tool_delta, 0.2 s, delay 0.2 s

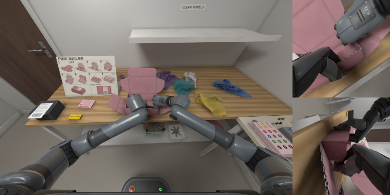R 77 522 476, -3 67 74, -99 -9 4, 0, tips 18 41 123, 24 53 125, 6 45 64, -14 43 57. L -9 544 387, 11 99 -10, -3 -9 -100, 0, tips 16 -35 122, 24 -49 122, 6 -49 123, -13 -49 121. Base. Head 0 46. Camera 563, 0 72 70, 100 0 0

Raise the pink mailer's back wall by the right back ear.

R514498506500500499501t508534482i498462473m500500500r500500500 L497498508499500499500t505467484i499513493m500511494r501507497 B500500500 E499500
